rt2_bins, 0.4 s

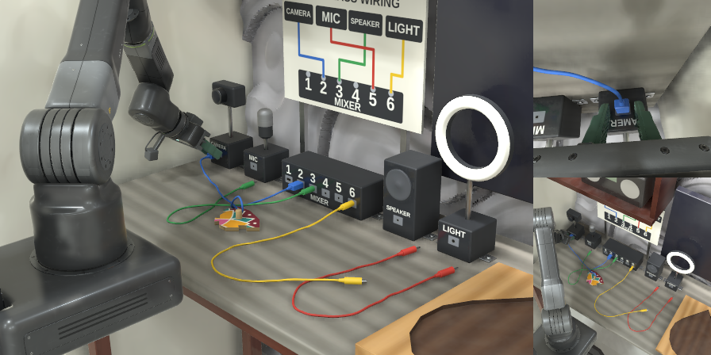R 604 391 45, 74 2 -67, -2 100 1, 33. Base. Camera -447 -1089 679, 59 72 -36, 76 -65 -3

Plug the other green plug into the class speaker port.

0 121 126 143 128 127 127 179 128 128 128
